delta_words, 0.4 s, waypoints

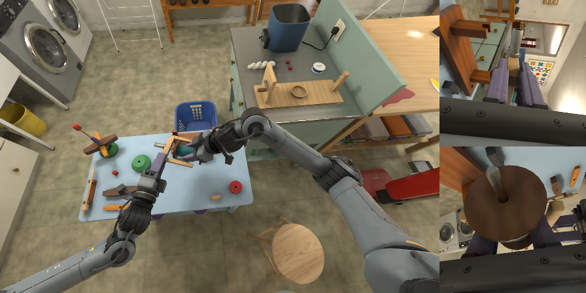R -115 579 253, -70 71 9, -19 -7 -98, 43. L -205 563 224, 19 13 97, 14 -99 10, 18. Base. Camera 1565, 0 90 43, 100 0 0

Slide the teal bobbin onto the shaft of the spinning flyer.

R left 5 up 1 away 1 tipnear 4 tipleft 1 close 10 L right 0 tipaway 0 close 17 B500500500
